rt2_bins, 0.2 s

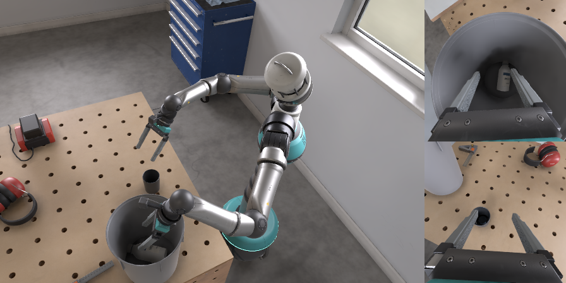R 504 253 1087, 28 59 -75, 91 -42 1, 80. L 348 594 1128, 48 21 -85, 29 -95 -8, 72. Camera 85 963 2094, 14 -64 -75, -95 -30 8

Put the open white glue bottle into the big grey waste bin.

0 128 128 128 128 128 128 1 125 128 166 137 109 128 3
